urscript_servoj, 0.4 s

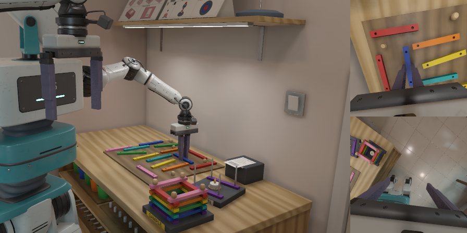R joints 137 31 -99 101 -48 98 -110, 356 -110 405, 0 0 -100, 0 -100 0, 128. L joints 57 102 -92 77 -74 58 -56, 228 692 21, 0 0 -100, -44 -90 0, 17. Torso joints 385. Base. Camera 925 -667 572, -47 85 -23, 87 49 3
servoj([2.3935, 0.5352, -1.7326, 1.7620, -0.8296, 1.7054, -1.9216]) # right
rq_move(0) # right
servoj([0.9878, 1.7750, -1.6040, 1.3443, -1.2891, 1.0180, -0.9718]) # left
rq_move(220) # left
set_torso([0.385])
set_base([0.000, 0.000, 0.0000])

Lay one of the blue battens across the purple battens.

servoj([2.3939, 0.5366, -1.7324, 1.7635, -0.8295, 1.7053, -1.9213]) # right
servoj([0.9921, 1.7997, -1.5680, 1.3668, -1.3040, 1.0557, -0.9577]) # left
rq_move(255) # left
